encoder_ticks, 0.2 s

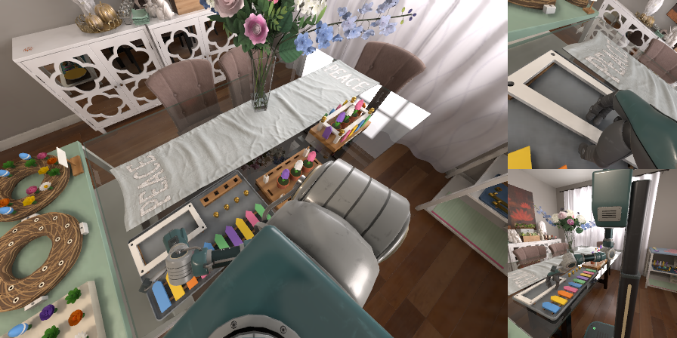R joints -3 3 -54 98 -35 -72 68, 361 109 24, 6 8 -99, 99 -14 5, 36, tips 15 21 125, 24 72 125, 6 72 125, -10 40 66, -22 39 60. Torso joints 811. Base. Head -46 60. Camera 97 -49 756, 34 -36 -87, -72 -69 0
2017,2082,1432,3158,1652,1233,2823,36,15,21,125,24,72,125,6,72,125,-10,40,66,-22,39,60,811,0,0,2048,1524,2733

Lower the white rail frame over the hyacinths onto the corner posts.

2017,2081,1433,3154,1651,1236,2826,36,15,21,125,24,72,126,6,72,125,-10,40,66,-21,39,60,811,0,0,2048,1525,2733
